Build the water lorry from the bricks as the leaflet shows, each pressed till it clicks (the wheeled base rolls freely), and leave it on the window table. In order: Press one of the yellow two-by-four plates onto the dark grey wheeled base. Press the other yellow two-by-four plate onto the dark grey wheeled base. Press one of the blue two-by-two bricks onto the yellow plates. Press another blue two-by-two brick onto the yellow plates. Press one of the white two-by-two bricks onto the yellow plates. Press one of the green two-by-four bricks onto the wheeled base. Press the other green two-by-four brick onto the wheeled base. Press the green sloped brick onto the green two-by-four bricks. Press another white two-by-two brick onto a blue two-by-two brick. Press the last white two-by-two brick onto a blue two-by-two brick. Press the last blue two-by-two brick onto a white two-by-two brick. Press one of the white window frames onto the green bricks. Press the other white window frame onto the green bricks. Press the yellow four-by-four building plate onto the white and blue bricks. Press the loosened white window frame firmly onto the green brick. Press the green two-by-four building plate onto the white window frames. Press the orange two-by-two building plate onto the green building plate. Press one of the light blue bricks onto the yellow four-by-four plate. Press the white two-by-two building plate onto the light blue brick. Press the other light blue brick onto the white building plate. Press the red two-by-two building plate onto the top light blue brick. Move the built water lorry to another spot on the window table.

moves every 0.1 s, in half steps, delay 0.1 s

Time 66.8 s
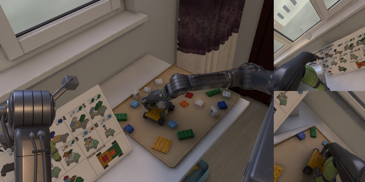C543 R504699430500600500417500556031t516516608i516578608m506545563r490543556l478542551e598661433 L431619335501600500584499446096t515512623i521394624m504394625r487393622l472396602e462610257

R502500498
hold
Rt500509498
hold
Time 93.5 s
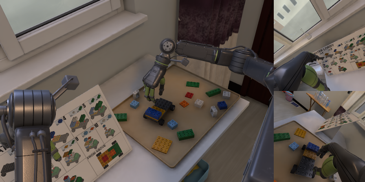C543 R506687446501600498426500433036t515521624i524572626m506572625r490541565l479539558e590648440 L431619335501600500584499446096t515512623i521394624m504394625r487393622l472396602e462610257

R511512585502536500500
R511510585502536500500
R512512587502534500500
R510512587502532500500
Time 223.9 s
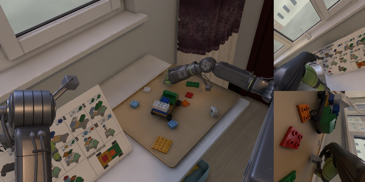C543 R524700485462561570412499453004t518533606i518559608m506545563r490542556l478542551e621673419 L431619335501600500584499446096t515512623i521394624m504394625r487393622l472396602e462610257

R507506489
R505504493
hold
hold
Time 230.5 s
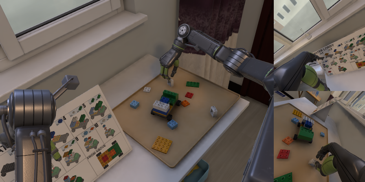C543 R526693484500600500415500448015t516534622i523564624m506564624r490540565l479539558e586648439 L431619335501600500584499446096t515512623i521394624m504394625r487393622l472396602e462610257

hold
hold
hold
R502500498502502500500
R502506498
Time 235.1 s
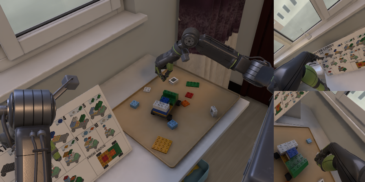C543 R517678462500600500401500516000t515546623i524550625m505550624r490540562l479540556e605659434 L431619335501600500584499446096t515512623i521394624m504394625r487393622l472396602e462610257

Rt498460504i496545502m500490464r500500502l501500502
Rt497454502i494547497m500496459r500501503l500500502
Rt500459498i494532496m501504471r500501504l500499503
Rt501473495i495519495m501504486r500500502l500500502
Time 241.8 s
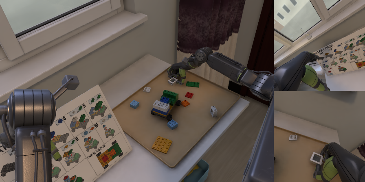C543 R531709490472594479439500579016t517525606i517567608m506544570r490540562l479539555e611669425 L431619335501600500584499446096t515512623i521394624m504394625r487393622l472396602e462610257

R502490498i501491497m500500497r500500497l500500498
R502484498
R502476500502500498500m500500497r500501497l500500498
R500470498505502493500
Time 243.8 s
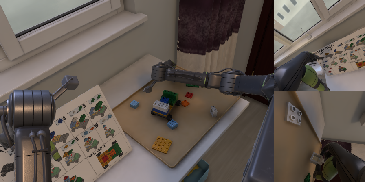C543 R533699490572565526466500594016t517525607i517567608m506545563r490543556l478542551e580664428 L431619335501600500584499446096t515512623i521394624m504394625r487393622l472396602e462610257

R506498499503504492500
hold
R502498500
hold
hold
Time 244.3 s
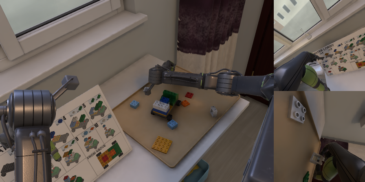C543 R534699490576560526468500595016t517525607i517567608m506545563r490543556l478542551e576664427 L431619335501600500584499446096t515512623i521394624m504394625r487393622l472396602e462610257

R502504498
R502510498
R502510498
R500506498
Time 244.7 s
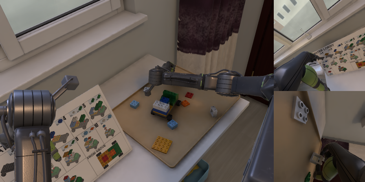C543 R534701490576560526468500595016t517525607i517567608m506545563r490543556l478542551e576664427 L431619335501600500584499446096t515512623i521394624m504394625r487393622l472396602e462610257

R498502498
R494502497
R492502497
R492502497
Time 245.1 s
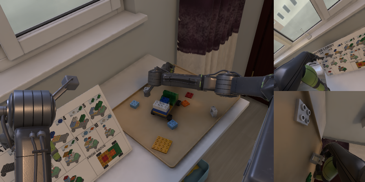C543 R533702490576560526468499595016t517525607i517567608m506545563r490543556l478542551e575664426 L431619335501600500584500446096t515512623i521394624m504394625r487393622l472396602e462610257

R496500498
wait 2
Rt500505498i501493497
Rt500502499i500498499
Rt500499500i500501500
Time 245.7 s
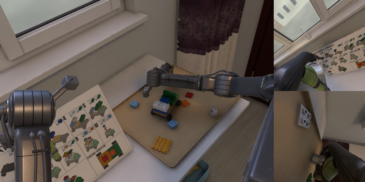C543 R532702489576560526468500595016t517525607i517567608m506545563r490543556l478542551e574664426 L431619335501600500584499446096t515512623i521394624m504394625r487393622l472396602e462610257

Rt500496501i500503500
Rt499494501i499505500
Rt499492501i499508499m500499505r500498504l500499504
Rt499496499i499505499m500499506r500499504l500499503
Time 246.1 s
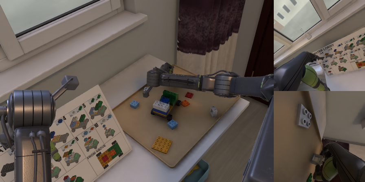C543 R532702489576560526468500595021t516522607i517570608m506545563r490543556l478542551e574664426 L431619335501600500584499446096t515512623i521394624m504394625r487393622l472396602e462610257

Rt500499499m500500506r500498507l501498506
Rm500500506l500499503
Rm500500505r500500504l500500503
Rm500499504r500500502l500500502
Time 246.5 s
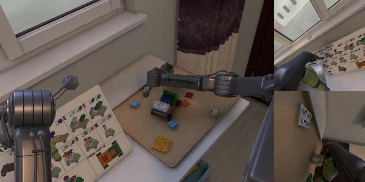C543 R532702490576560526468500595027t516518607i516575607m506544570r490541562l479539556e574664426 L431619335501600500584499446096t515512623i521394624m504394625r487393622l472396602e462610257

Rr500500502
R502496498m500500501
R502490498m500500501r500500502l501500501
R502482500
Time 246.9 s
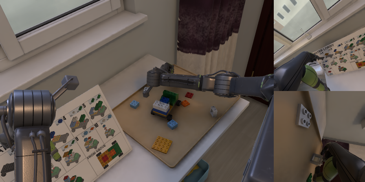C543 R532702489576560526468500595026t516518607i516575607m506543574r490541565l478539558e574664426 L431619335501600500584499446096t515512623i521394624m504394625r487393622l472396602e462610257

R502474500l500500501
R502470500500498500500
R500474498498494502500
R500482496497488506500
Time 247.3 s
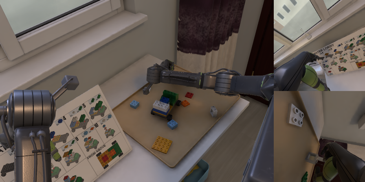C543 R532696490576560527467500594026t516518607i516575607m506543574r490541566l478539559e575663427 L431619335501600500584499446096t515512623i521394624m504394625r487393622l472396602e462610257

R504490496495478513500
R504494496492468519500
R504494498488462521500
R504494498486458520500
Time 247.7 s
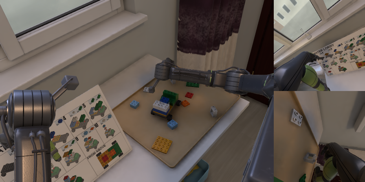C543 R531695489562569537449500586026t516518607i516575607m506543574r490541566l478539559e585664429 L431619335501600500584499446096t515512623i521394624m504394625r487393622l472396602e462610257

R504494498484458520500e580484517
R504496498480458520500
R504496498480458518500
R504496498478456517500
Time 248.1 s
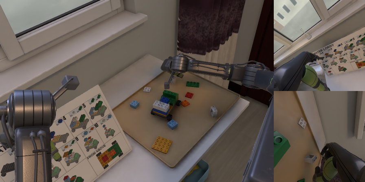C543 R531695489538582544424500565026t516518607i516575607m506543574r490541566l478539559e603661433 L431619335501600500584499446096t515512623i521394624m504394625r487393622l472396602e462610257

R504496500477456515500
R502496502475458513500
R502496502475458511500
R502498500475458509500
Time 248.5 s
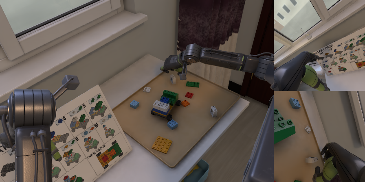C543 R530695489515591537407501536026t516518607i516575607m506543574r490541566l478539559e615654435 L431618335501600500584499446096t515512623i521394624m504394625r487393622l472396602e462610257

R502498500473458507500
R500496502472456505500
R498496502474456503500
R496498500474456503500
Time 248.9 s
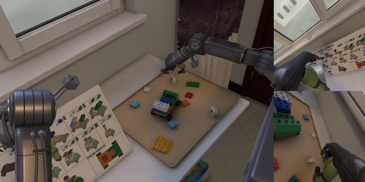C543 R530695489502598521400501504026t516518607i516575607m506543574r490541566l478539559e615650437 L431618335501600500584499446096t515512623i521394624m504394625r487393622l472396602e462610258

R496498498476460501500
R496498498480464498500
R498500498483472496500
R498500498489480495500
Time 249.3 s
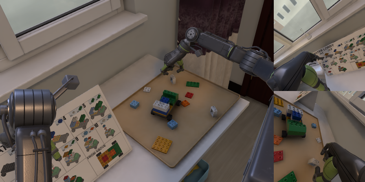C543 R529695489499600504403499476026t516518607i516575607m506543574r490541566l478539559e602650439 L431619335501600500584499446096t515512623i521394624m504394625r487393622l472396602e462610258

R500500498496488498500
hold
hold
hold
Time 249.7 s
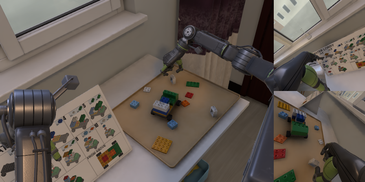C543 R529696489499600500405500469026t516518607i516575607m506543574r490541566l478539559e595648440 L431619335501600500584499446096t515512623i521394624m504394625r487393622l472396602e462610257

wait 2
R502502498500500498500t501505500i501495500
R502504498
R502506496
R504506498500498500500i500495500
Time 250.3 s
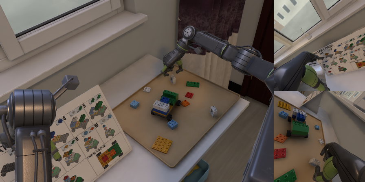C543 R529697489500600500405500469021t516522607i517572607m506543574r490541566l478539559e594648440 L431619335501600500584499446096t515512623i521394624m504394625r487393622l472396602e462610257

R504504498i500495500
R502502498t500497500i500499500
R502508498t500503499i501495499m500500499r500500499l501500499
R502514498t500504500i500499500m500501500r500499500l501500500
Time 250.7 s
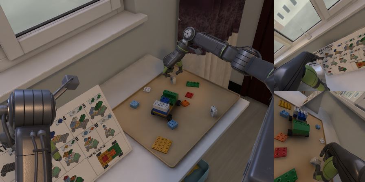C543 R529698489500600500405500468017t517523607i517567607m506543574r490541566l478539559e594648440 L431619335501600500584499446096t515512623i521394624m504394625r487393622l472396602e462610257

R500516498m500501500
R500514498t500503499i500497499m500500501
Rt501508497i502491497m500500497r500500497l500500498
Rt500501499i500498499m500499500r500500499l500499500
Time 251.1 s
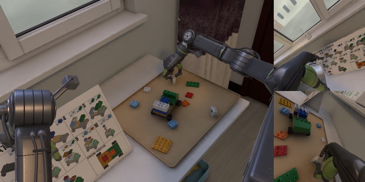C543 R529702489501600500405500468013t517527606i517565607m506544574r490540566l479539559e592649439 L431619335501600500584499446096t515512623i521394624m504394625r487393622l472396602e462610257

Rt500499501i499503501r500501500l500500501
Ri498507502m500500502
Ri499504502r500500501l500500501
Rt500504501i500496501
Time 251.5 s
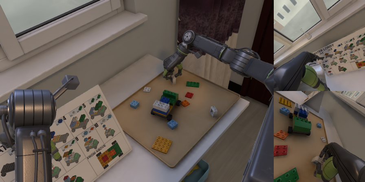C543 R529702489501600500405500468011t517528606i518565607m506543574r490540566l479539559e592649439 L431619335501600500584499446096t515512623i521394624m504394625r487393622l472396602e462610257

Ri501495500
Ri501495500
Rt501503500i501495500
Ri500495500
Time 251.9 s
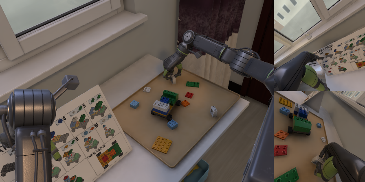C543 R529702489501600500405501468006t517532607i518562608m506543574r490540566l479539560e592649439 L431619335501600500584499446096t515512623i521394624m504394625r487393622l472396602e462610257

Rt501499499i500499499
Rt500502497i500497497m500500499r500500499l500500499
Rt500507495i501493495m500500497r500500497l501500497
Rt501510495i502491495
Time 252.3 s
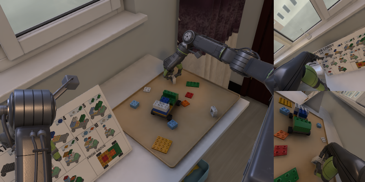C543 R529702489501600500405500468005t518531606i518560607m506544574r490540566l479539560e592649439 L431619335501600500584499446096t515512623i521394624m504394625r487393622l472396602e462610257

Rt501508497m500500497r500500497
Rt501509497i502490496m500500497r500500497l501500497
Rm500500497
Rm500500497r500500497
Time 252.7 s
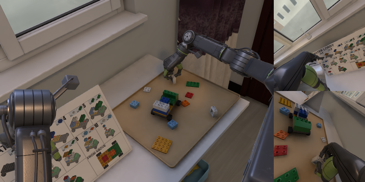C543 R529702489501600500405501468003t518533606i519559607m507544570r491540562l479539556e592649439 L431619335501600500584499446096t515512623i521394624m504394625r487393622l472396602e462610257

R502490498t501510495m500500497r500500497l500500498
R500484496
R497476488500504500500m500500497r499501497l500501498
R491470477500508500500
